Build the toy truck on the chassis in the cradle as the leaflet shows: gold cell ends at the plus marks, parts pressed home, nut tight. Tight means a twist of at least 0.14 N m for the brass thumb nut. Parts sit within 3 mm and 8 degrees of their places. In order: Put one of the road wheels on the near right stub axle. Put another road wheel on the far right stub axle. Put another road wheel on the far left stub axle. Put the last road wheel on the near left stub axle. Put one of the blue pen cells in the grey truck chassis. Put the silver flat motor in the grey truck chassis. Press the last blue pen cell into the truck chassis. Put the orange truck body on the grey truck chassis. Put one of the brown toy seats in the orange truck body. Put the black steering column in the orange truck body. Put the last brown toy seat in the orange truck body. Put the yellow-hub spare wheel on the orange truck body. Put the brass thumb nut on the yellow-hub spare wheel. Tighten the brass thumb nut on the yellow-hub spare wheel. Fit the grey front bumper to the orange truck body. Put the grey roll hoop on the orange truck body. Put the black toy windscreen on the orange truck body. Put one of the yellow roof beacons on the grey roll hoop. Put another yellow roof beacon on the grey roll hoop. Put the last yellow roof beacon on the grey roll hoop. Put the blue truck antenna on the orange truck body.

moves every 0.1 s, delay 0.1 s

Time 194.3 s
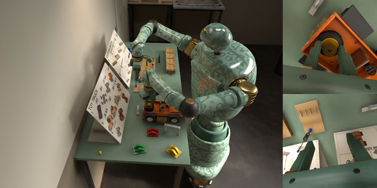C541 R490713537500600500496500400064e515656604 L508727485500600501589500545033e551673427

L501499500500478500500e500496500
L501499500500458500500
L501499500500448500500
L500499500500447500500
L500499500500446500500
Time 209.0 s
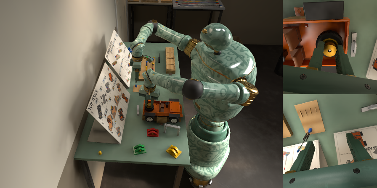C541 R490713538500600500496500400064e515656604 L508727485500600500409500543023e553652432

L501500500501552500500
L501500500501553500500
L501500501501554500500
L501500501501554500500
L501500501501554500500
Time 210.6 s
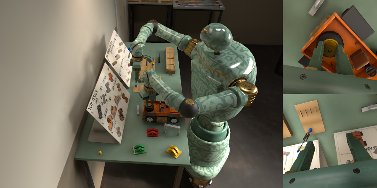C541 R490713538500600500496500400064e515656604 L508727485500600501589500545023e551674426

hold
hold
L500499500500488500500
L500499500500467500500
L501499500500452500500
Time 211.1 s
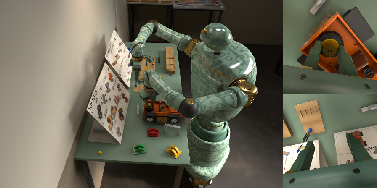C541 R490713537500600500496500400064e515656604 L508727485500600500583500556033e551674426

L501499500500447500500
L501499500500446500500
L500500500500446500500
L501500500500447500500
L501499500500447500500
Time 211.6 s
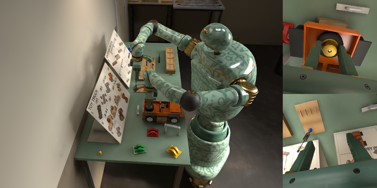C541 R490713538500600500496500400064e515656604 L508728485500600500501500600033e552664428

L501498500500446500500
L500499500500446500500
L500499500500447500500
L500499500500447500500
L501499500500458500500
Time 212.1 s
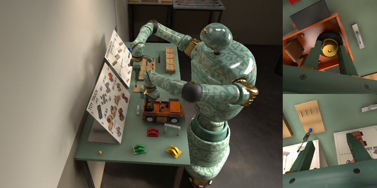C541 R490713538500600500496500400064e515656604 L508727485500600500417500556033e553654431

L501499500500479500500
hold
hold
L501499500500500500467
hold
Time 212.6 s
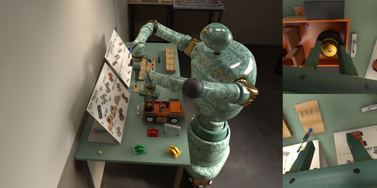C541 R490713538500600500496500400064e515656604 L508727485500600500405500531033e553650433

L500500500
hold
L500500500500504500500
L500500500500522500500
L501500500501542500500
L501500500501552500500
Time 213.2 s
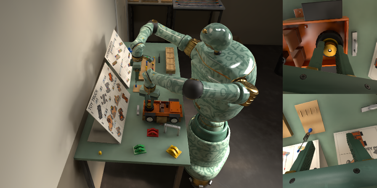C541 R490713538500600500496500400064e515656604 L508727485500600500409500542023e553651432

L501500500501554500500
L501500501501553500500
L501500501501553500500
L501500501501554500500
L501500500501554500500
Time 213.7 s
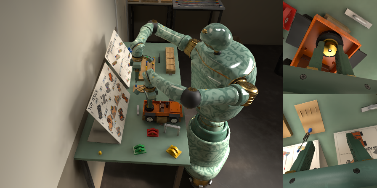C541 R490713538500600500496500400064e515656604 L508727485500600500483500599023e552661428

L501500501501553500500
L501500501501554500500
L501500501501554500500
L501500500501550500500e499522498
L501500500501532500500
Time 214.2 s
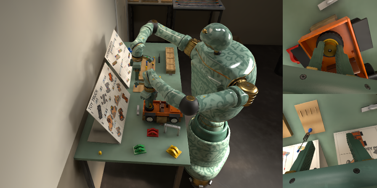C541 R490713538500600500496500400064e515656604 L508727485500600500573500569023e551671427

hold
L501500500500502500500
hold
L501500500500500499510
hold
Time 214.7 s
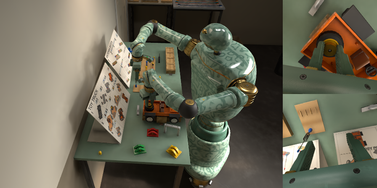C541 R490713538500600500496500400064e515656604 L508727485500600500589500545023e551675426

hold
hold
L500499500500496500500
L500499500500478500500
L500499500500459501500
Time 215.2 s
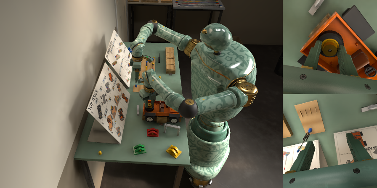C541 R490713538500600500496500400064e515657604 L508728485501600500586499550033e551675427

L501499500500449501500
L501499500500446500500
L501500500500446499500
L500500500500446500500
L500499500500446500500
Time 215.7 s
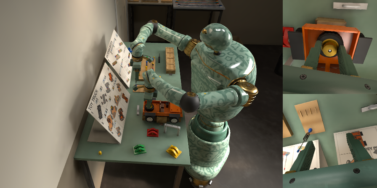C541 R490713538500600500496500400064e515656604 L508728485500600501511499599033e551666427

L501498500500447500500
L501499500500447500500
L501499500500446500500
L500499500500446500500
L500499500500450500500
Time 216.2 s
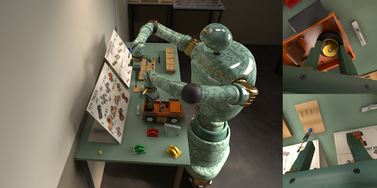C541 R490713538500600500496500400064e515656604 L508727485500600501423500564033e553655430

L501499500500469500500
L501499500500488500500
hold
hold
L501500500500501500467
hold
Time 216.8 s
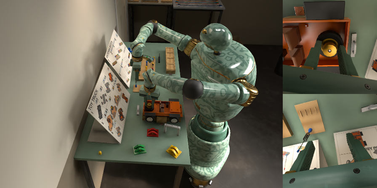C541 R490713538500600500496500400064e515656604 L508727485500600501405500530033e553651433

hold
hold
L500499500500503500500
L501499500500522500500
L501499500500542500500
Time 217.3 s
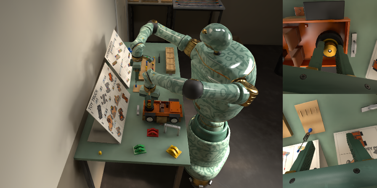C541 R490713538500600500496500400064e515656604 L508728485500600501405500532023e553651433

L501499500500551500500
L501499501500553500500
L501500501501554500500
L501500500501554500500
L501500500501554500500
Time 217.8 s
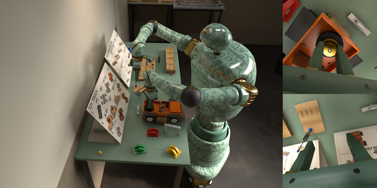C541 R490713538500600500496500400064e515656604 L508728485500600501474499597023e552662428

L501500501500554500500
L501500501500553500500
L501500501501553500500
L501500500501553500500
L501500500501550500500
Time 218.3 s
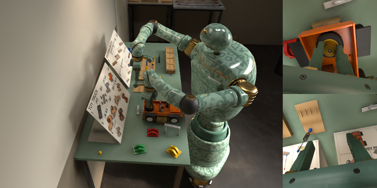C541 R490713538500600500496500400064e515656604 L508728485500600500558500582023e551670427

L501500500500532499500
L501500500500512499500
hold
hold
L501500500501500500510
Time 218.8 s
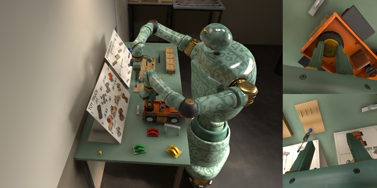C541 R490713538500600500496500400064e515656604 L508728485500600500589500545023e551674426

hold
hold
hold
hold
hold
hold
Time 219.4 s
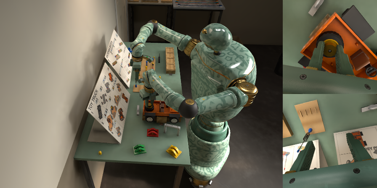C541 R490713538500600500496500400064e515657604 L508728485500600501589500545033e551675426

hold
L500499500500496500500
L500499500499478500500
L501499500499459500500e500488502
L501499500500449500500
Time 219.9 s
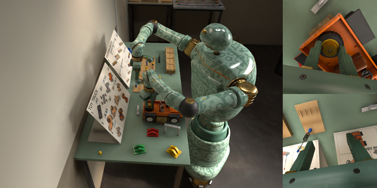C541 R490713537500600500496500400064e515657604 L508728485500600500577500563033e551673426

L501499500500447500500
L500499500500446500500
L500499500500446500500
L501499500500446500500
L501499500500450500500
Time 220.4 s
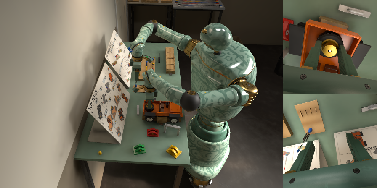C541 R490713538500600500496500400064e515656604 L508728485500600500481500598033e552662428

L501499500500468500500
hold
hold
hold
L500500500500500500467
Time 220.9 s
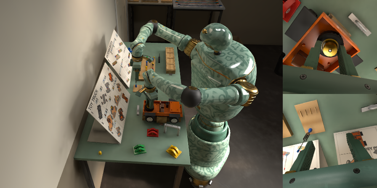C541 R490713538500600500496500400064e515656604 L508728485500600500455500589033e552659429

hold
hold
hold
L501500501500512500500
L501500501501533500500
L501500500501548500500
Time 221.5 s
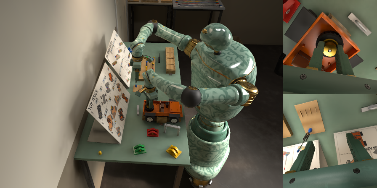C541 R490713538500600500496500400064e515656604 L508728485500600500466500594023e552661428

L501500500500553500500
L501500500500554500500
L500500501501553500500
L501500501501554500500
L501500500501554500500
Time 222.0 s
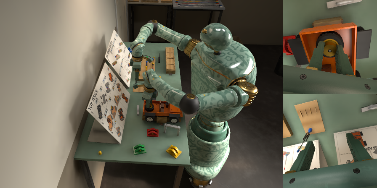C541 R490713538500600500496500400064e515656604 L508728485500600500550500587023e551669427

L501500500501542500500
L501500500500521500500
hold
hold
hold
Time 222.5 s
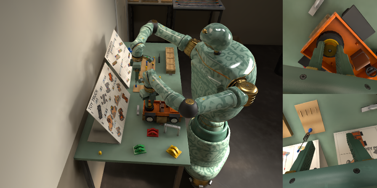C541 R490713538500600500496500400064e515656604 L508728485500600500589500545023e551674426

hold
L501500500500500500510
hold
hold
L500499500
L500499500500488500500
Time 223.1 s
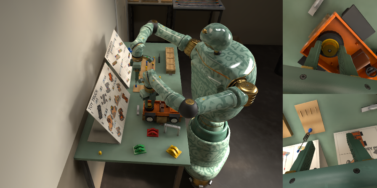C541 R490713538500600500496500400064e515656604 L508728485500600500589500545033e551675426

L500499500500467500500e500492500
L501499500500452500500
L501499500500447500500
L500499500500447500500
L500499500500446500500
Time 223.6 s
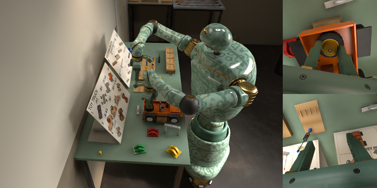C541 R490713538500600500496500400064e515656604 L508728485500600500539500592033e551669427

L500499500500446500500
L501499500500447500500
L501499500500458500500
L501499500500479500500
hold
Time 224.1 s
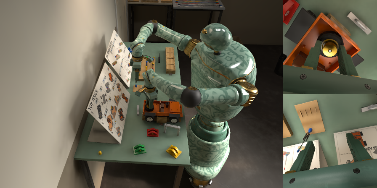C541 R490713538500600500496500400064e515656604 L508728485500600500456500590033e552660429

hold
L501499500500500500467
hold
hold
hold
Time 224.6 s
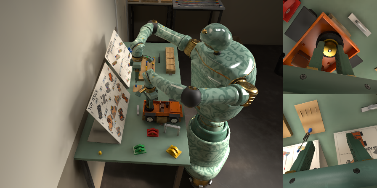C541 R490713538500600500496500400064e515656604 L508728485500600500454500589023e552659429

L500500501500503500500
L500500501501518500500
L500500500501534500500
L501500500500542500500
L501500500500544500500
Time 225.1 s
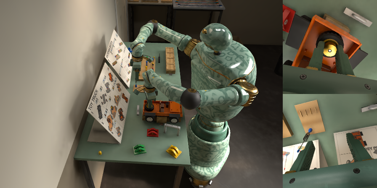C541 R490713538500600500496500400064e515656604 L508728485500600500493500600023e552663428

L501500500501544500500
L501500500501541500500
L501500500500528500500
hold
L500500500500503500500
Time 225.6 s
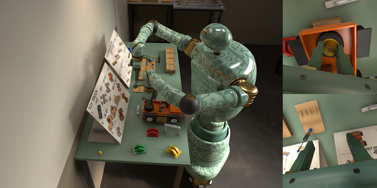C541 R490713538500600500496500400064e515656604 L508728485500600501546499589025e551669427

hold
hold
L500500500500501500516
hold
hold
L501499500
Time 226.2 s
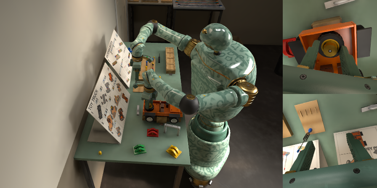C541 R490713538500600500496500400064e515656604 L508728485501600501547499588041e551669427

hold
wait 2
R500507486500500500538 L501487500
R500516472 L502474496500499500500
R500523459500499500500 L509470478500494500500
R499526452499498500500 L518473459500489500500
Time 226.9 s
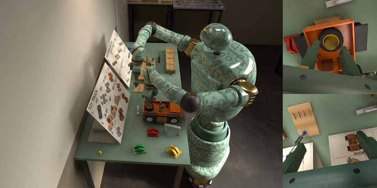C541 R489719528500600501496501400102e510658595 L510720482500600501544499590041e553663423

R499529448499498500500 L525481445500485500500
R499530449500498501500 L528488439500483500500e537492446
R498530453500498501500 L529492437500481499500e541495449
R499529459 L528494437500481499500
R499528471499499500500 L527495440500483499500
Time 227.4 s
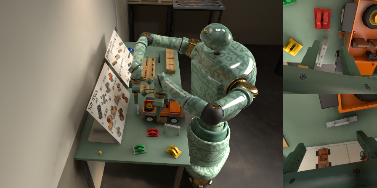C541 R488733505500600501499501400102e504664575 L522713454499600501518499598041e568658402

R500524483 L526495444500485499500
R500514493499499501500 L522495454499488499500
R500505498 L517496465499492499500
L510498480499496499500
L504500493500498499500
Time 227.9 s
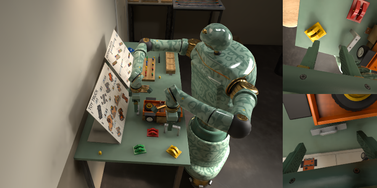C541 R488741499499600501501501400102e503670566 L533711430499600501497499600041e590657386

L500500500
hold
R501501501
R503511501500500499500
R505522501
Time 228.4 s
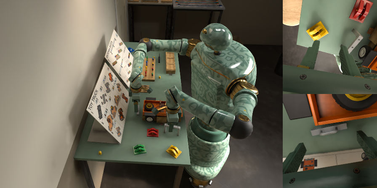C541 R488741499499600501501501400102e503671567 L533711430500600501496499600041e591658385

R504528501
R502525500
R501515500
R501505500
hold
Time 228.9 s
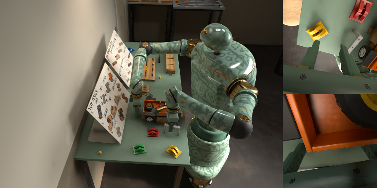C541 R489753499500600501501501400102e502677566 L533711430500600501496499600041e591658385

hold
R501499500500501500460
R501499500500501500460
R500499500500500500460
R500500500500500500490
R500500500500500500490
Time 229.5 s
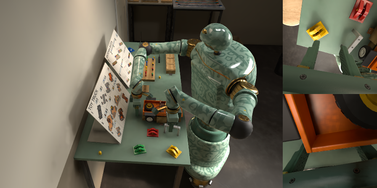C541 R489753499500600501500501400083e502677566 L533711430500600501496499600041e591658385

R501499501500500500490
hold
hold
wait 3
R500483500500508500500
R500466500500517500500
